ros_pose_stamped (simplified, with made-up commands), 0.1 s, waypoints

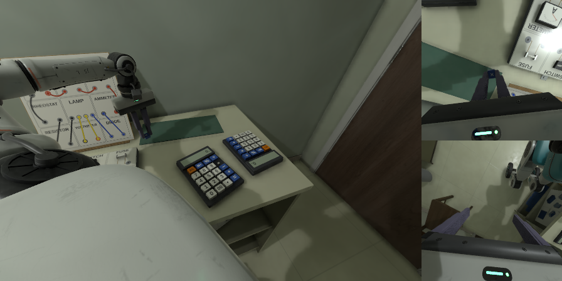R 300 -410 325, 0 0 -100, 0 100 0, 128. L 256 613 55, 0 0 -100, -100 -5 0, 20. Base. Head 49 40. Camera 126 64 435, 51 57 -64, 75 -66 0
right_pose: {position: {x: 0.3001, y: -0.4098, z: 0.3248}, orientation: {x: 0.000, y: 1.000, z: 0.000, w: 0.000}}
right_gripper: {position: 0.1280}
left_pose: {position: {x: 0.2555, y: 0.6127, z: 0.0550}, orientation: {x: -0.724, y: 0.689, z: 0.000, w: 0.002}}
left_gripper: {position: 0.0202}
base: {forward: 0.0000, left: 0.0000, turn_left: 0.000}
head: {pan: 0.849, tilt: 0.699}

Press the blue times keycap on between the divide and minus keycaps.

right_pose: {position: {x: 0.3003, y: -0.4099, z: 0.3249}, orientation: {x: 0.000, y: 1.000, z: 0.000, w: 0.000}}
left_pose: {position: {x: 0.2856, y: 0.5469, z: 0.0694}, orientation: {x: -0.584, y: 0.812, z: 0.001, w: 0.000}}
left_gripper: {position: 0.0000}
base: {forward: -0.0001, left: 0.0000, turn_left: 0.000}
head: {pan: 0.845, tilt: 0.699}
